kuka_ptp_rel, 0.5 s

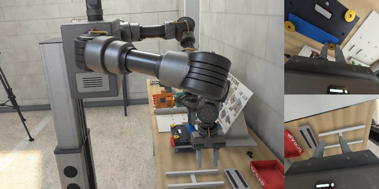R joints 85 40 -114 113 -66 -14 69, 440 -278 96, 1 0 -100, -100 -3 -1, 46. L joints 94 6 -129 102 -51 -4 -160, 453 92 89, 0 0 -100, -27 96 0, 22. Torso joints 856. Base. Camera 232 -1069 637, -1 95 -32, 100 -1 -6

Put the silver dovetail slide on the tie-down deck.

R: PTP_REL {A1 -0.01, A2 0.05, A3 -0.01, A4 0.04, A5 0.02, A6 -0.03, A7 -0.02}
L: PTP_REL {A1 -0.01, A2 -0.02, A3 0.01, A4 0.02, A5 -0.01, A6 -0.03, A7 -0.12}
L: GRIP(37.2)
